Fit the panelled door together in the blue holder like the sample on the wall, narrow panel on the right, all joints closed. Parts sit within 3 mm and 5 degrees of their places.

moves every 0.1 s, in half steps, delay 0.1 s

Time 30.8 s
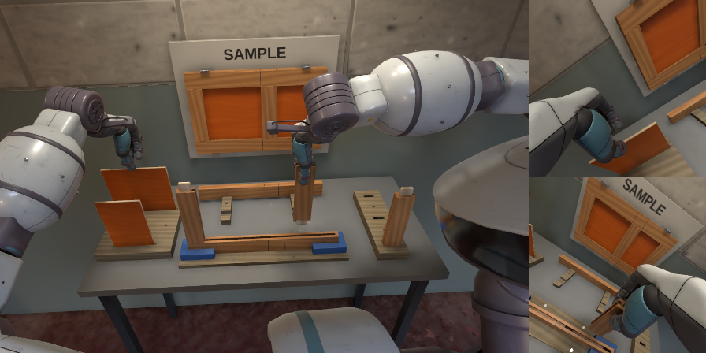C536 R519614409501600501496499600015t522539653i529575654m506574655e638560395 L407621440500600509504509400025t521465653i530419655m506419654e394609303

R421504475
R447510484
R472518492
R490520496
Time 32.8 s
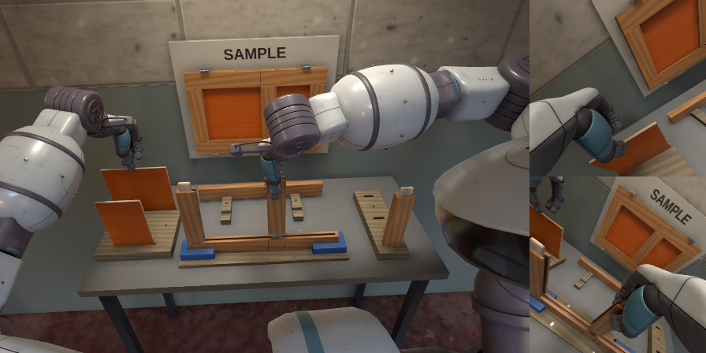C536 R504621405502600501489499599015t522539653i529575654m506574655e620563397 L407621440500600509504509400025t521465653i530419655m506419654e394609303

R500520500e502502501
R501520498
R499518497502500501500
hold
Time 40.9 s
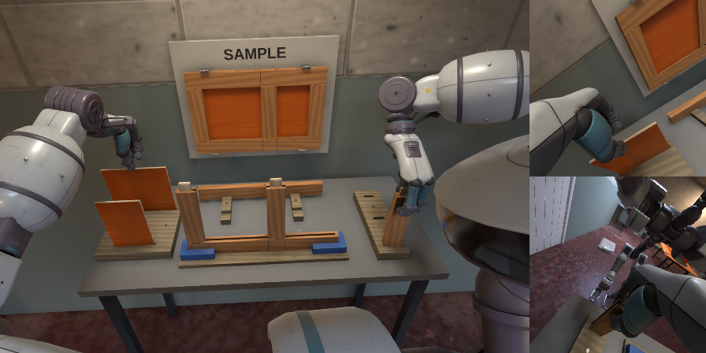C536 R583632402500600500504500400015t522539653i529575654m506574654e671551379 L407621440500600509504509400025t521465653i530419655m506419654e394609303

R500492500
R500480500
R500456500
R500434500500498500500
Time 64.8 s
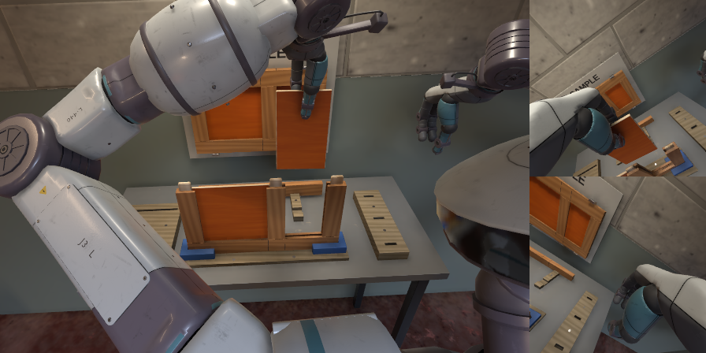C536 R596597416500600501496499600035t521530653i530585654m506585655e705565354 L522571407500600505504505400001t521453654i531433655m506431655e421564349

L504510498
hold
hold
hold
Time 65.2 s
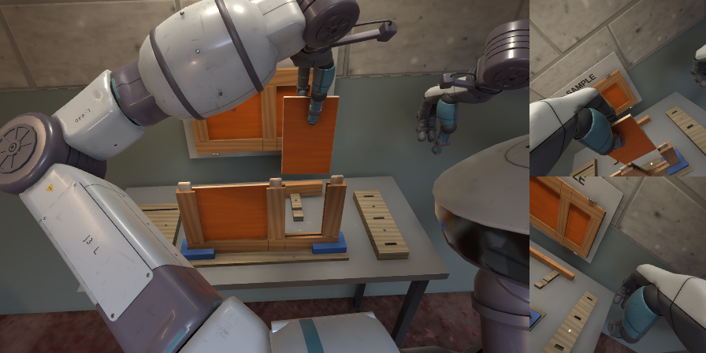C536 R596597416500600501496499600035t521530653i530585654m506585655e705565354 L524573406500600505504504400001t522453654i531433655m506431654e422565351

hold
hold
L500502500501498498500
L501504498503494499500
L500510496504494498500
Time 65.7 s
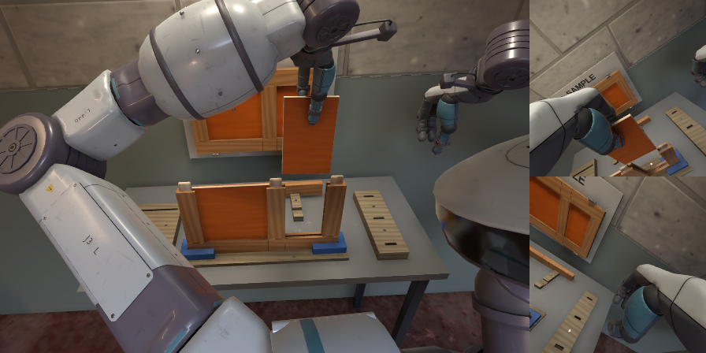C536 R596597416500600501496499600035t521530653i530585654m506585655e705565354 L524573406501600505505505400001t522453654i531433655m506431654e422565351

L500516496
L499522497501498498500
L500526500500498500500
L499524502
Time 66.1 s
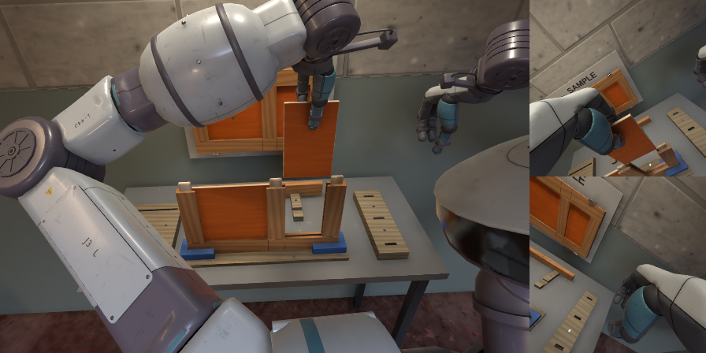C536 R596597416500600501496499600035t521530653i530585654m506585655e706565354 L524576405502600507508506400001t522453654i531433655m506431654e421567350

L500520500
L500510500
hold
hold
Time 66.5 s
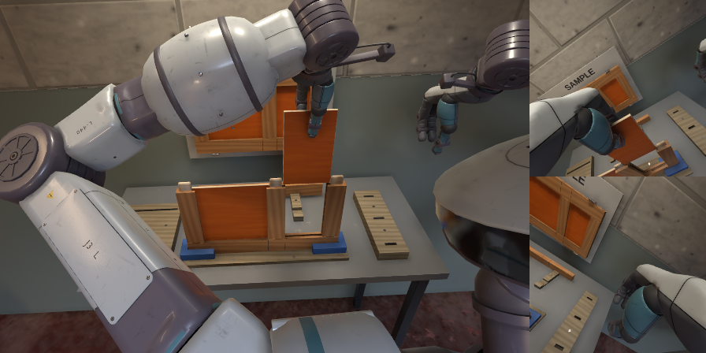C536 R596597416500600501496499600035t521530653i530585654m506585655e705565354 L524580405502600506508506401001t522453654i531433655m506431654e421569350

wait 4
L501504498
L501508498
L500512500
L500512500
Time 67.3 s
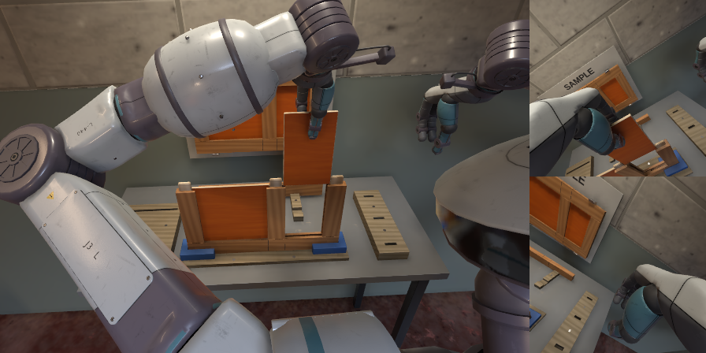C536 R596597416500600501496499600035t521530653i530585654m506585655e705565354 L524581405501600506508506401001t522453654i531433655m506431654e420569350

L500512500
L500510500
hold
hold
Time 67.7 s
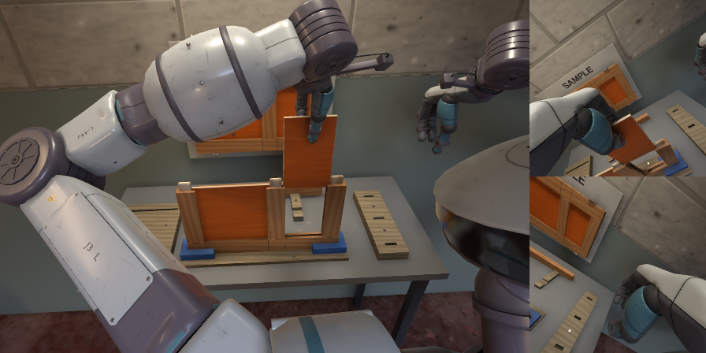C536 R596597416500600501496499600035t521530653i530585654m506585655e705565354 L524584405501600506508506401001t522453654i531433655m506431654e420571350

hold
L500512500
L500526500e493510496
L500550500e490518494
L500566500
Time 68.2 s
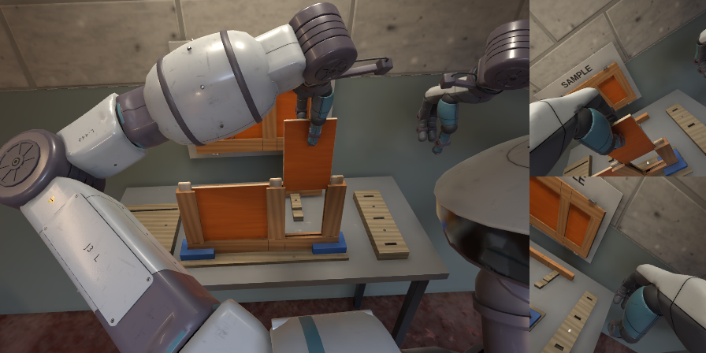C536 R596597416500600501496499600035t521530653i530585654m506585655e706565354 L524586405501600506508506401001t522453654i531433655m506431654e420572350

L500578500
L498580499
L500580500
L501580498e488540493
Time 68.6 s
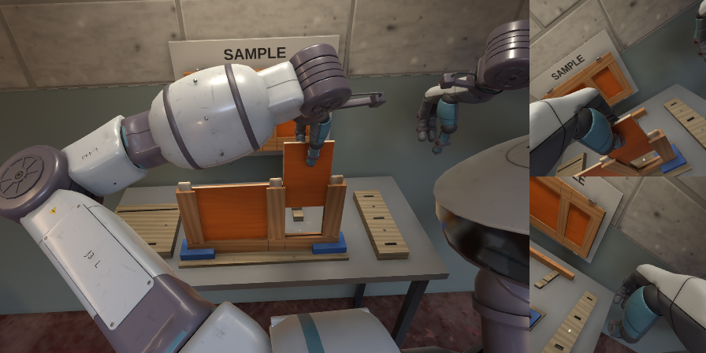C536 R596597416500600501496499600035t521530653i530585654m506585655e706565354 L524600406501600506508506401001t522453654i531433655m506431654e417579349

L501580498e491534492
L501576498e489534491
L498568499e493534493
L500556500e496528495
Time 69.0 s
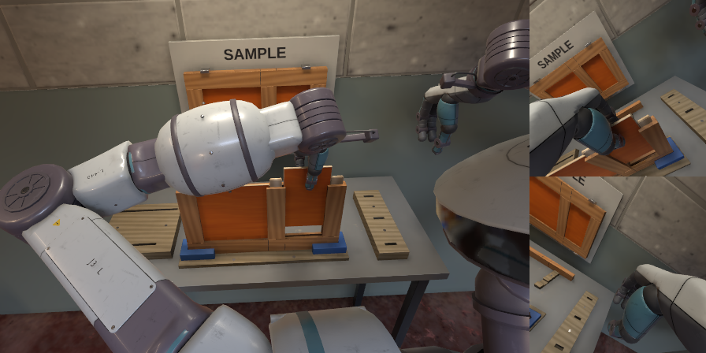C536 R596597416500600501496499600035t521530653i530585654m506585655e706565354 L524617405501600506508506401001t522453654i531433655m506431654e416587348

L500540500
L500524500
L500514500
hold
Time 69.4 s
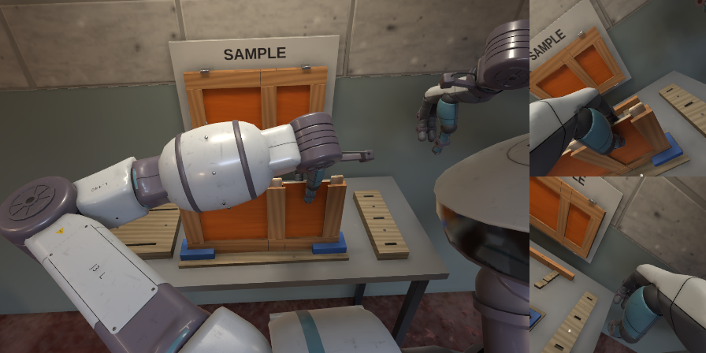C536 R596597416500600501496499600035t521530653i530585654m506585655e706565354 L524626405501600506508506401001t522453654i531433655m506431654e415592347

L500500500
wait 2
R488500504t500499500i500502500m500502499 Lt502492498i499506498m500502499
R473502509 L500498500t499500500i500501500m500501500
R448504520 L500488500t500501500i500499500m500499500
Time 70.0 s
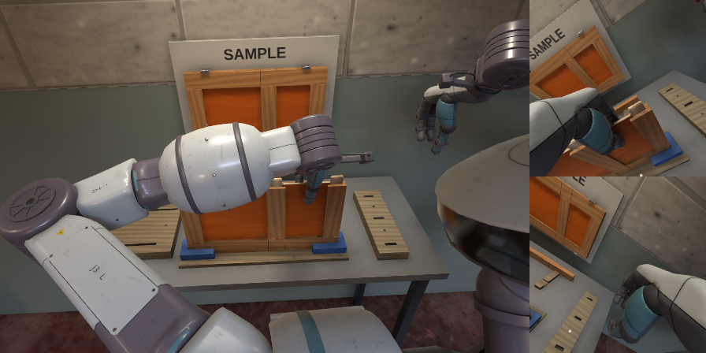C536 R595597417500600501496499600036t521530653i530586654m506586654e705564355 L524626405501600506508506401001t522454654i530433656m506431654e415592347

R426508529 L499474502
R406508534e421478571 L499446502t500500499i500499500m500499500
R397510538500500500500e414476571 L497422501t500501500i500499500m500498500
R394508538e408480570 L493404500t500504500i500495500m500495500e504448500
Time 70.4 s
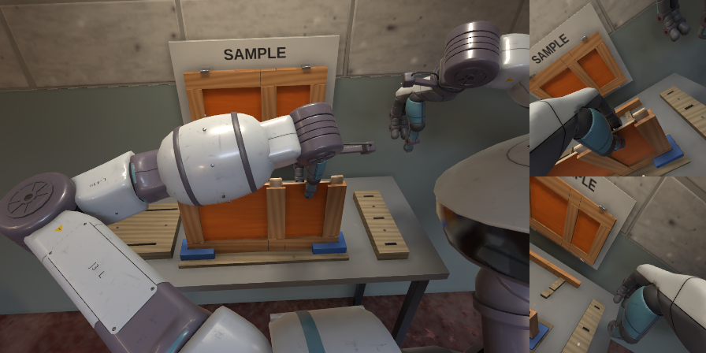C536 R579599422501600500496500600037t521529653i530587654m506587654e694562366 L524619406501600506508506401005t521455654i531431656m506430655e415590347

R394510538e405486566 L484402499t500507499i500490499m500492499e495452490
R395510537e404488561 L454420502t500507499m500492500e477466465
R394510538e403490555 L423448502i499494499m500495500e456490438
R392508539e401492550 L399474504498500499500t500502500m500499500e443506413
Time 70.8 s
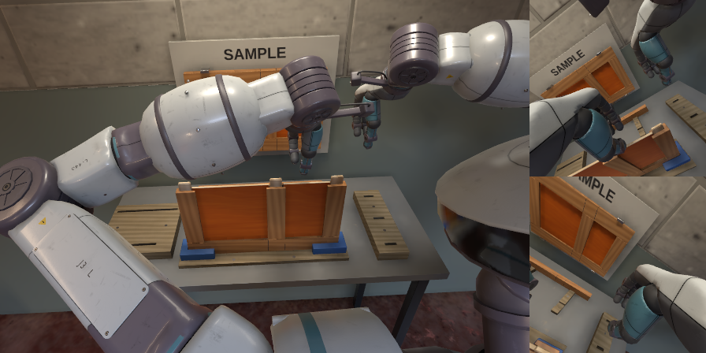C536 R558600430501600500496500600037t521529653i530587654m506587654e675558379 L518601406501600506508506401020t521462653i531422655m506421654e414581345

R392508539e399494546 L388490502498502499500e440514402
R394510538e399496541 L386496502497502501500m500501500e441516401
R397510538 L386498502e449516400
R397510538 L386498505e455514402
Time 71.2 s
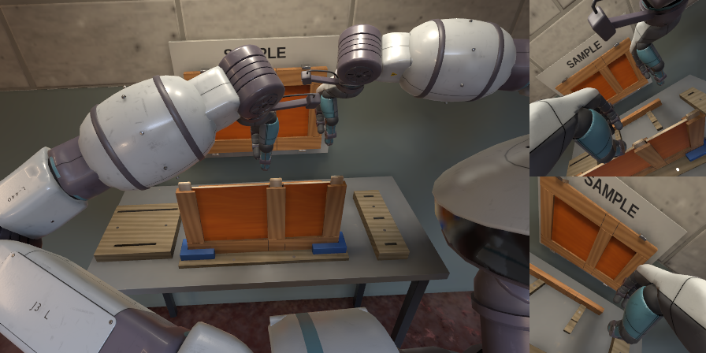C536 R536602438501600500496500600037t521529653i530587654m506587654e654556389 L496599406501600505507505400022t521463653i530421654m506421654e402583327

R396510539 L385500504
R394508538 L385496504498502499500
R394510538 L386498502497502501500
R399518539 L386498502
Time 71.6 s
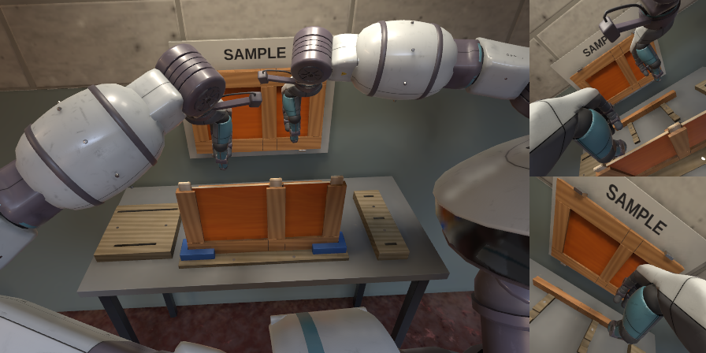C536 R515604445501600499496501600037t521529653i530587654m506587654e632557395 L472598406501600504506504400022t521463653i530421654m506421654e394586307

R404532537 L386500502
R420554535 L385498504500500500500
R439574531 L386498505e488500439
R465592523 L386498505499502502500e491498445
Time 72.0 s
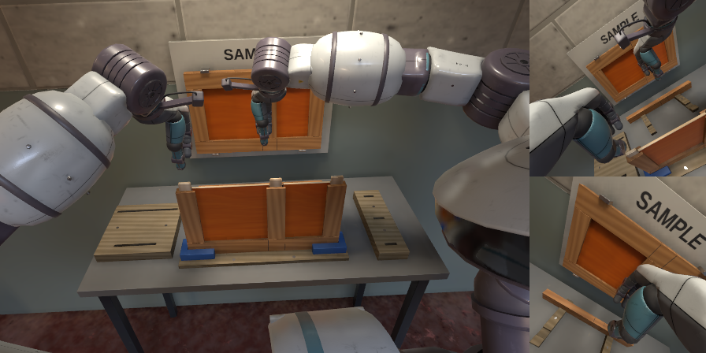C536 R497612452501600499496501600037t521529653i530587654m506587654e612561397 L449598407501600503506503400022t521463653i530421654m506421654e391588292

R485600517 L387496504e494498452
R498598511 L387498504497500501500
R502590508 L387496504
R501568506 L385498504499500502500
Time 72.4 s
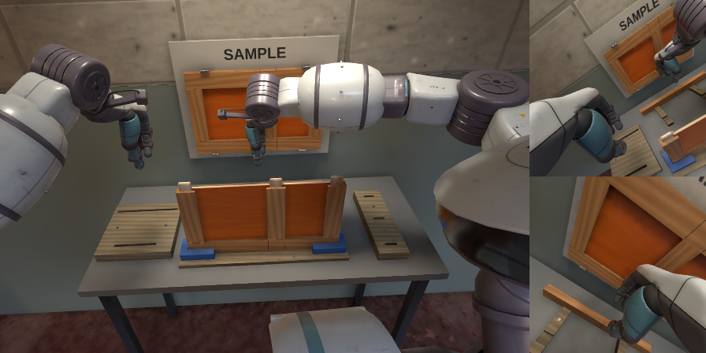C536 R493631455500600500496500600037t521529653i530587654m506587654e607571399 L426598407501600501505501400022t521463653i530421654m506421654e389588283

R500546504 L386498503499502502500
R499518502 L393498502
L405498502
L431500502499500502500
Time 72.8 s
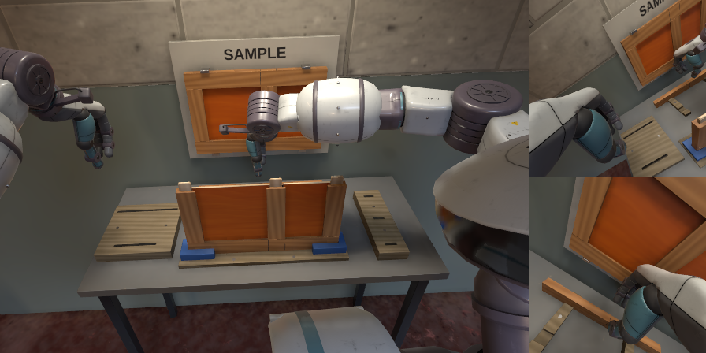C536 R493639456500600500496500600037t521529653i530587654m506587654e607576400 L404597407500600501504500400022t521463653i530421654m506421654e389588279

L457498502
L480498502
hold
hold
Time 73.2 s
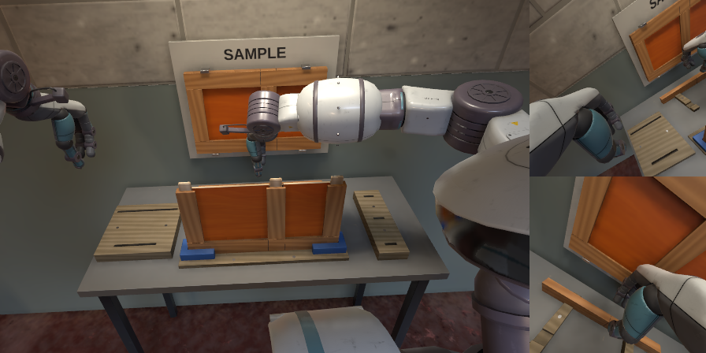C536 R493639456500600500496500600037t521529653i530587654m506587654e607576400 L395597408500600500504500400022t521463653i530421654m506421654e389589278

hold
Re499484497
Re493458493
Re488436488
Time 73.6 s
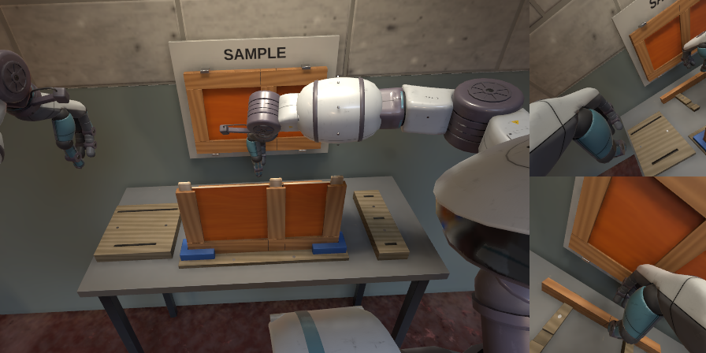C536 R493639456500600500496500600037t521529653i530587654m506587654e607575400 L395597408500600500504500400022t521463653i530421654m506421654e389589278

Re486432484
R501500498e484436483 Le500502500
Re485438482 L500502500
Re483442482
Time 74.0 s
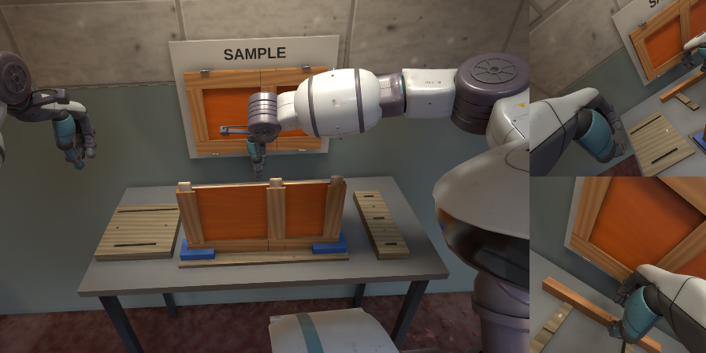C536 R493639456500600500496500600037t521529653i530587654m506587654e604563397 L395597408500600500504500400022t521463653i530421654m506421654e389589279

hold
hold
hold
hold
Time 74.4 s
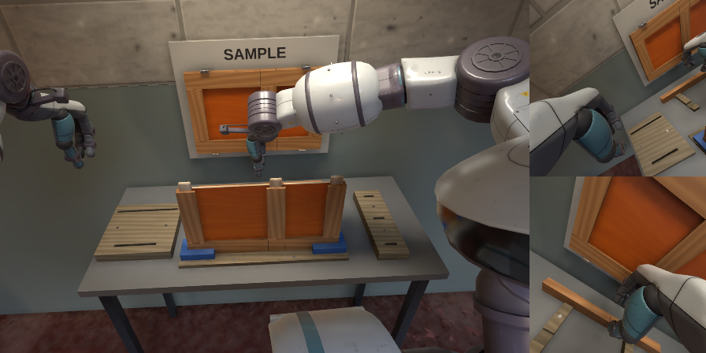C536 R493639456500600500496500600037t521529653i530587654m506587654e602556395 L395597407500600500504500400022t521463653i530421654m506421654e389588278

hold
hold
R500510500e496500500
R502524501e492506502
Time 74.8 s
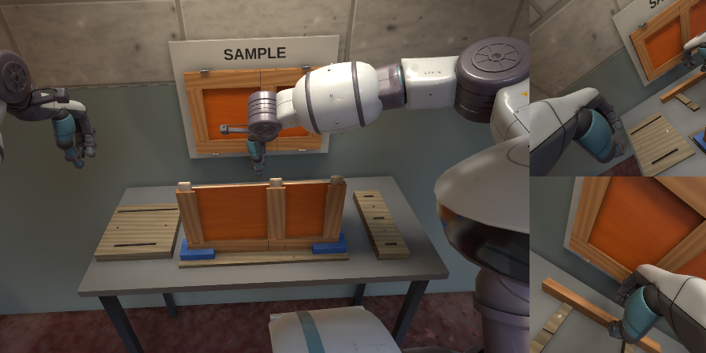C536 R493639456500600500496500600037t521529653i530587654m506587654e602556395 L395597407500600500504500400022t521463653i530421654m506421654e389588278

R502546501
R501562503
R500572512
R500568523
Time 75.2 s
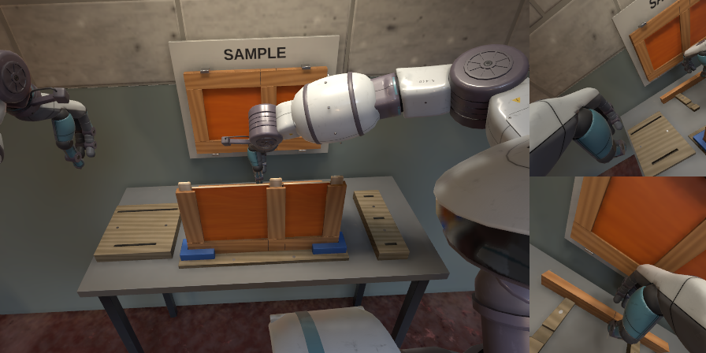C536 R494649456500600500496500600037t521529653i530587654m506587654e601559396 L395597407500600500504500400022t521463653i530421654m506421654e389588278

R498562527
R498556522t500501500i500499500m500499500
R499544513t500504500i500496500m500496500
R501532506
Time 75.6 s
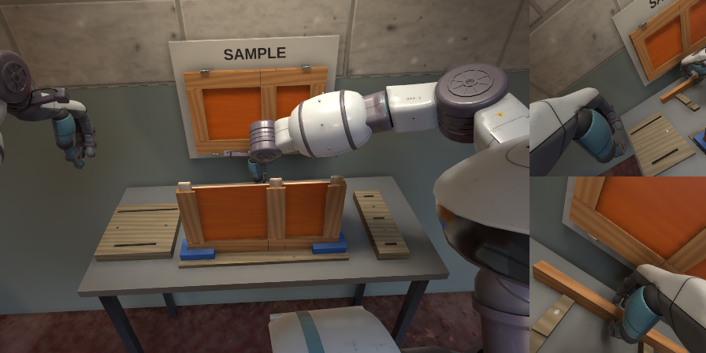C536 R493661461500600500496500600037t521530653i530587654m506586654e598568398 L395597408499600500504500400022t521463653i530421654m506421654e389588278

R502514501t500504500i500496500m500496500
Rt500503500i500496500m500496500
Rt500503500i500496500m500496500
Rt500503500i500496500m500496500
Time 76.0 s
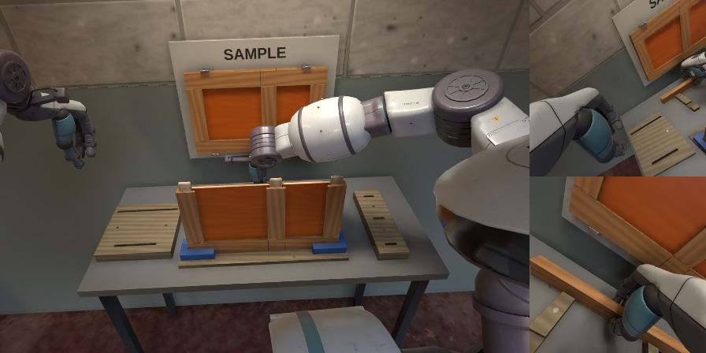C536 R493664462500600500496500600026t521534653i530581654m506581654e598570398 L395597408500600500504500400022t521463653i530421654m506421654e389588278

Rt500503500i500496500m500496500
Rt500503500i500496500m500496500
Rt500503500i500496500m500496500
Rt500501500i500495500m500496500
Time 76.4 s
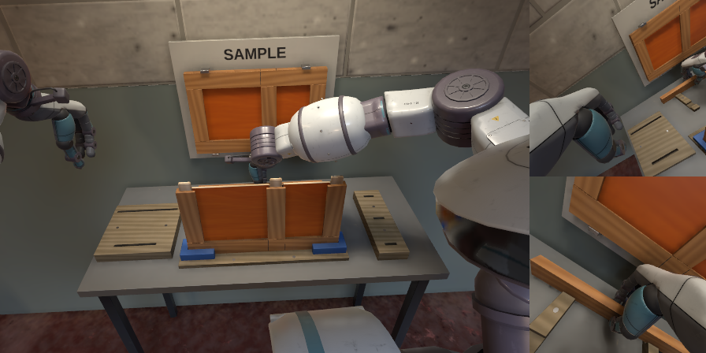C536 R493664462500600500496500600019t521537653i530576655m506576654e598570398 L395597408500600500504500400022t521463653i530421654m506421654e389588278

Ri499500500m499500500
Rt501507498i499497498m500499499
Rt501515496i499493497m500498498
Rt502518495i500490497m500495498
Ri500490497
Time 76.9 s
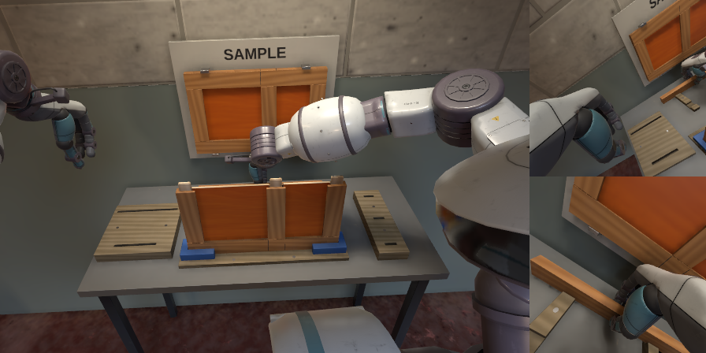C536 R493664462500600500496500600016t521539653i529575654m506575654e598570398 L395597407500600500504500400022t521463653i530421654m506421654e389588278

Rm500494498
Ri500489497
R500494500
R500480500
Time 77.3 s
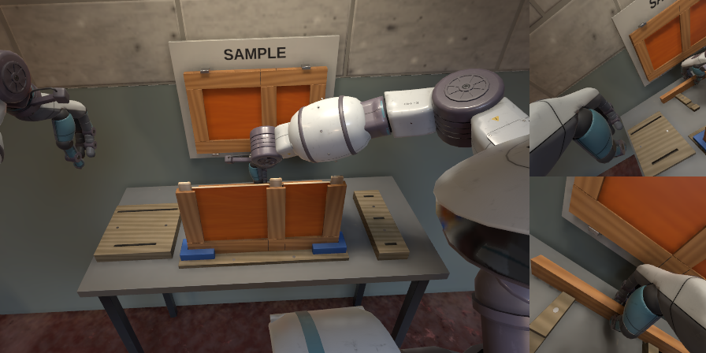C536 R493664462500600500496500600015t521539653i530574654m506575654e598570398 L395597408500600500504500400022t521463653i530421654m506421654e389588278

R499456497
R501430491
R502408482e512442488
R501396472e514434485
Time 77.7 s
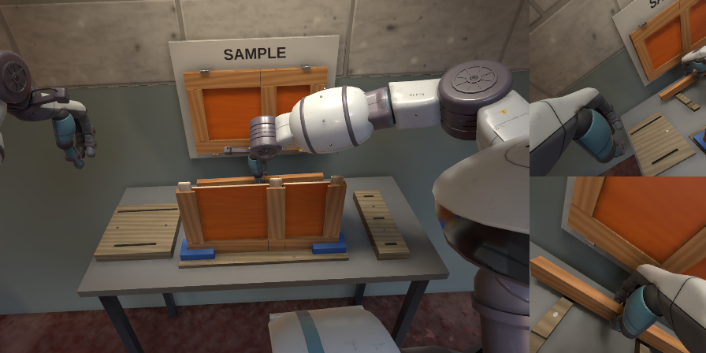C536 R494654461500600501496499600015t521539653i530574655m506575654e599566397 L395597408500600500504500400022t521463653i530421654m506421654e389588278

R499390464e519430481
R501390461e517432480
R502390459
R500388458e521454485
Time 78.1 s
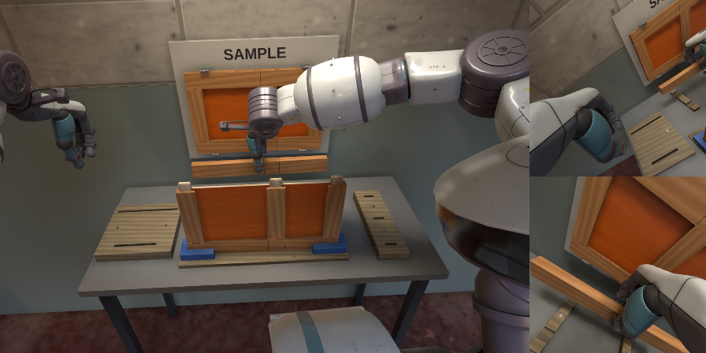C536 R494633453500600501496499600015t521539653i530574655m506575654e603553394 L395597408500600500504500400022t521463653i530421654m506421654e389588278

R499390455e522472490
R501392456e521472489
R502396447e520482494
R501404430e520478491
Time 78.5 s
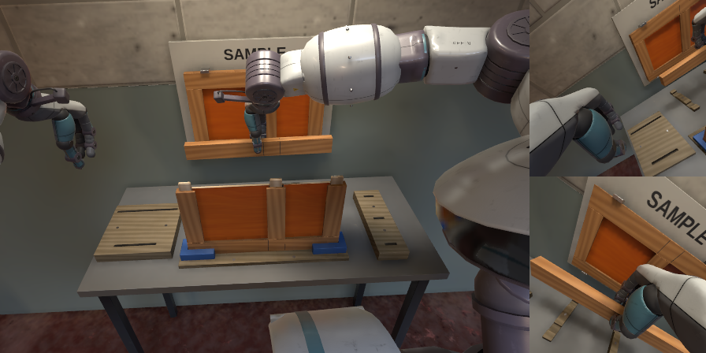C536 R494611445500600501496499600015t521539653i530574655m506575654e607545391 L395597408500600500504500400022t521463653i530421654m506421654e389588278

R501426414e516474489
R503444401e515488495
R503462392t501516495e511494497
R504478390
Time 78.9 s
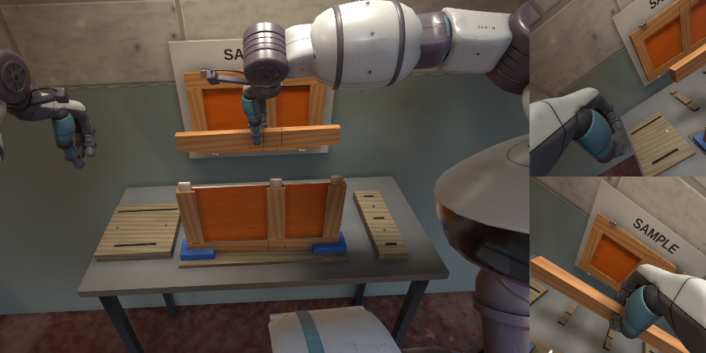C536 R495597426500600501496499600015t521539653i530574655m506575654e611540389 L395597407500600500504500400022t521463653i530421654m506421654e389588278

R502492398
R502508412
R501524437
R500530465
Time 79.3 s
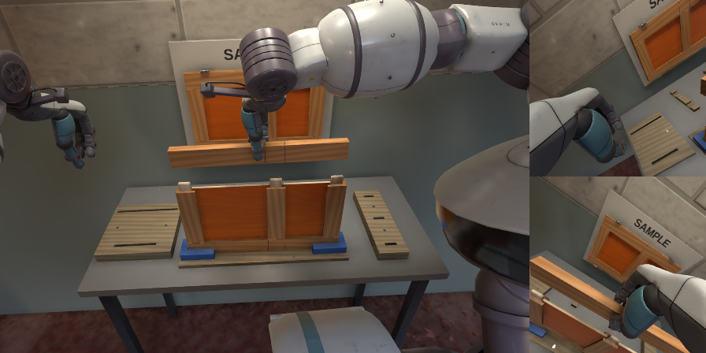C536 R495597406500600501496499600015t521539653i530574655m506575654e612538388 L395597407500600500504500400022t521463653i530421654m506421654e389588278

R499524486
R500514496
hold
hold
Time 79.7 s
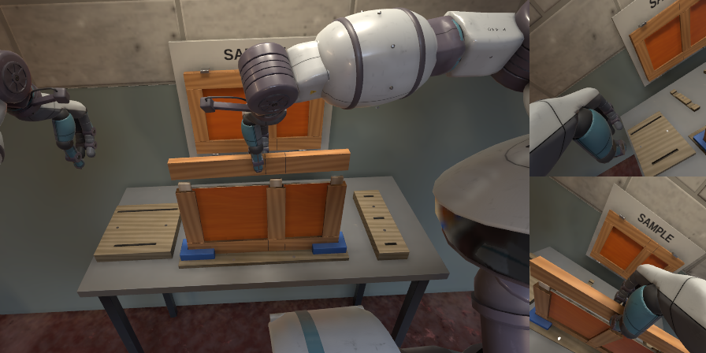C536 R495600404500600501496499600015t521539653i530574655m506575654e612539389 L395597408500600500504500400022t521463653i530421654m506421654e389588278

hold
hold
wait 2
R501504498
R501510498502500501500
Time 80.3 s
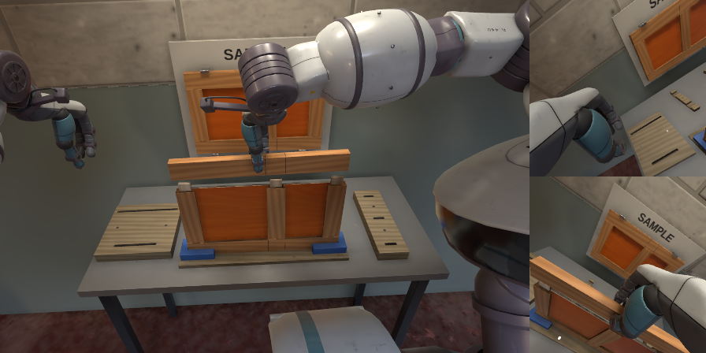C536 R495600404500600500496500600015t521539653i530574655m506575654e612539389 L395597408500600500504500400022t521463653i530421654m506421654e389588278

R502514497502502501500
R501514498503502502500
R501514498
R501514498
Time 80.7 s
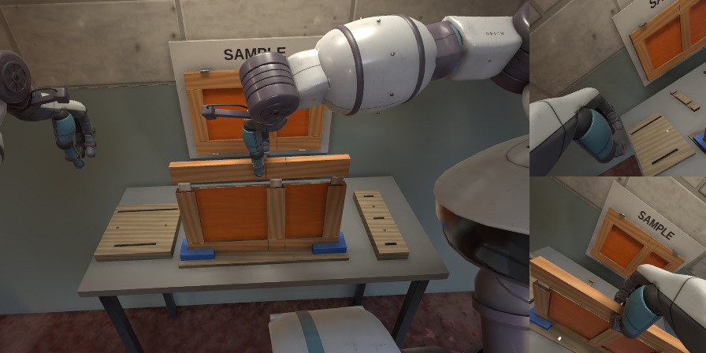C536 R496603404499600502497498600015t521539653i530574655m506575654e612540389 L395597408500600500504500400022t521463653i530421654m506421654e389588278

R501512498
R500512500
R500516500t500515496
R500518500
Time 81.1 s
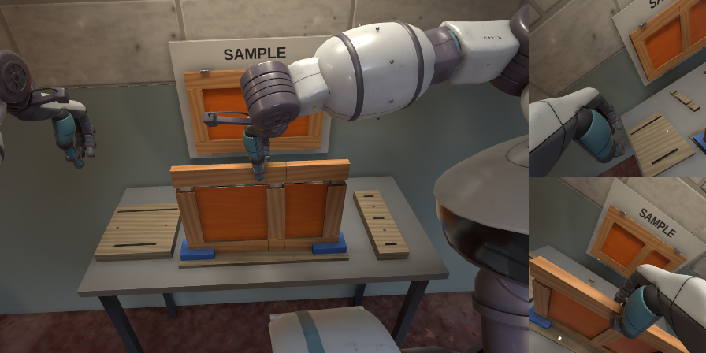C536 R496606404499600502497498600015t521539653i530574655m506575654e612541390 L395597408500600500504500400022t521463653i530421654m506421654e389588278

R500520500
R500518500
hold
hold
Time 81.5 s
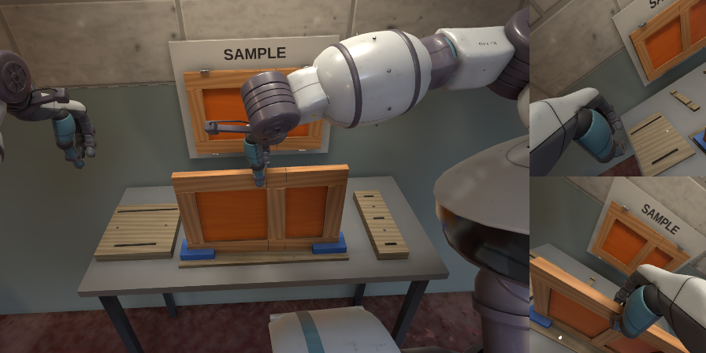C536 R496610404499600502497498600015t521539653i530574655m506575654e611543391 L395597408500600500504500400022t521463653i530421654m506421654e389588278

hold
R500502500t500512496i500492497m501496498
Rt500504499i500497499m500499499
Rt500499500i500501500m500501500
hold
Rt500499500i500501500m500501500
Ri500501500m500501500
Rt500497500i500503500m500503500
Rt500496500i500504500m500503500
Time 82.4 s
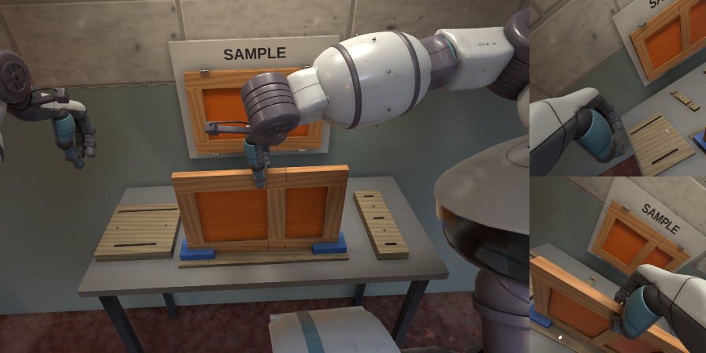C536 R496610404499600502497498600019t521537653i530576655m506577654e611543391 L395597407500600500504500400022t521463653i530421654m506421654e389588278

Rt500497500m500503500
Rt501500500i500503500m500502500
R500498500t501500500i500502500m500502500
R500486500t501496500i500505500m500505500
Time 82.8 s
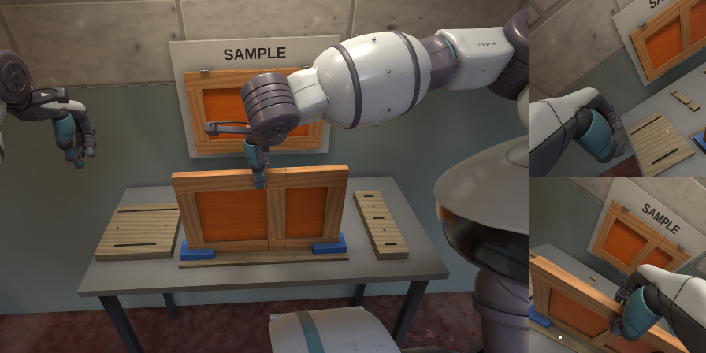C536 R496610404499600502497498600026t521534653i530580655m506580654e611543391 L395597407500600500504500400022t521463653i530421654m506421654e389588278

R501470498t500493500i500508500m500508500
R507440497t500492500i500509500m500509500e508466484
R516420493
R544418482
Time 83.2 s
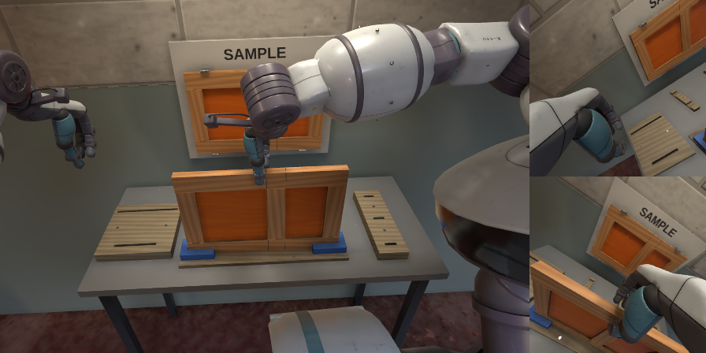C536 R496605404499600502497498600040t521528653i530588655m506588654e612540390 L395597408500600500504500400022t521463653i530421654m506421654e389588278

R572436471
R593454463
R601466459
R599472458e595484476
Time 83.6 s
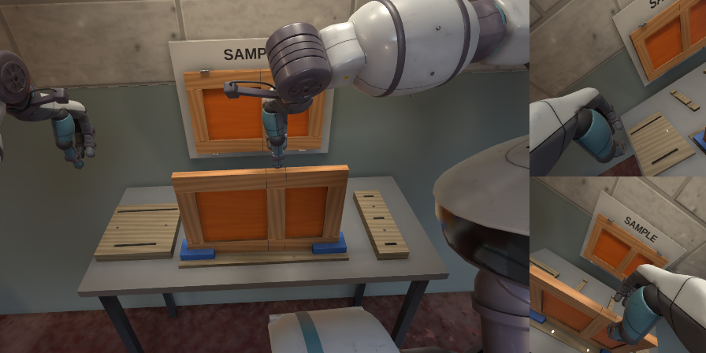C536 R508591399498600503497497600045t521526653i530591655m506591654e625534386 L395597407500600500504500400022t521463653i530421654m506421654e389588278

R590476461e587486474
R567482471e563490478
R545490481
R521496492
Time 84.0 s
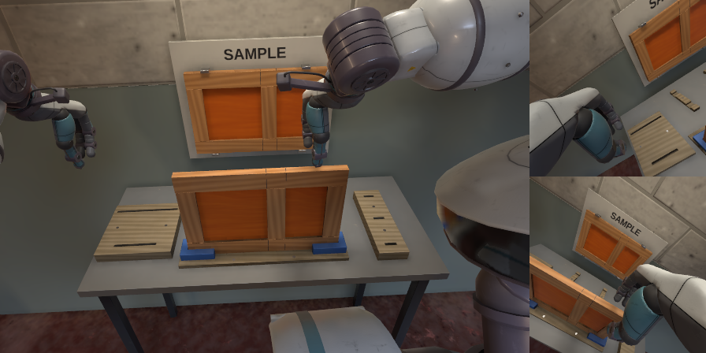C536 R527585390498600503497497600045t521526653i530591655m506591654e644531380 L396597407500600500504500400022t521463653i530421654m506421654e389588278

hold
hold
hold
hold
